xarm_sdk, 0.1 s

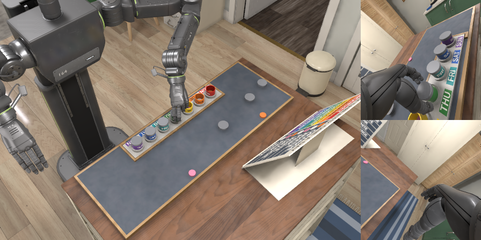R 472 -317 311, 0 0 -100, 100 0 0, 81, tips 13 -10 103, 18 89 104, 3 90 105, -11 90 102, -24 88 86. L 464 178 70, 0 0 -100, -82 57 0, 51, tips 12 -6 104, 19 -71 105, 6 -70 105, -8 -35 50, -19 -34 45. Camera 1142 -370 1106, -48 40 -78, 67 74 -3
right.set_servo_cartesian([471.8, -317.5, 310.9, -179.9, -0.1, 90.0])
right.set_gripper_position(850)
right.move_thumb(12.5, -10.4, 103.3)
right.move_index(17.7, 89.0, 104.3)
right.move_middle(3.3, 89.6, 105.3)
right.move_ring(-10.5, 89.9, 102.2)
right.move_little(-23.7, 87.8, 85.8)
left.set_servo_cartesian([464.3, 178.1, 69.5, 179.9, 0.0, -124.7])
left.set_gripper_position(543)
left.move_thumb(12.0, -6.4, 104.4)
left.move_index(19.2, -71.2, 105.3)
left.move_middle(6.3, -69.8, 104.9)
left.move_ring(-8.3, -34.9, 49.6)
left.move_little(-18.6, -34.3, 45.1)

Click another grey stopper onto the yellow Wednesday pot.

right.set_servo_cartesian([472.0, -317.3, 310.6, -179.9, -0.1, 89.9])
left.set_servo_cartesian([474.9, 185.8, 85.2, 180.0, 0.1, -124.0])
left.set_gripper_position(549)
left.move_thumb(12.6, -6.8, 104.4)
left.move_index(19.2, -72.0, 105.2)
left.move_middle(5.3, -70.6, 105.3)
left.move_ring(-8.4, -34.3, 53.3)
left.move_little(-18.0, -32.8, 47.4)
